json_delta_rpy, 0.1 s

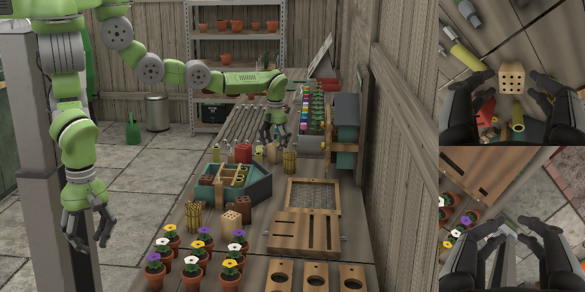R 293 -573 208, 1 1 -100, -71 -70 -1, 20, tips 19 -18 147, 18 18 147, -18 18 146, -18 -18 147. L 613 417 82, 0 0 -100, 82 -57 0, 58, tips 18 37 146, 18 -37 147, -18 -38 146, -18 38 147. Base. Camera 753 -1432 771, -18 92 -35, 98 18 -3

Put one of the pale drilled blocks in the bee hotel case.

{"left": {"grip": 0.32, "thumb": {"thumb_x": 0.0, "thumb_y": -6.0, "thumb_z": 0.0}, "index": {"index_x": 0.0, "index_y": 5.0, "index_z": 0.0}, "middle": {"middle_x": 0.0, "middle_y": 6.0, "middle_z": 0.0}, "ring": {"ring_x": 0.0, "ring_y": -5.0, "ring_z": 0.0}}}
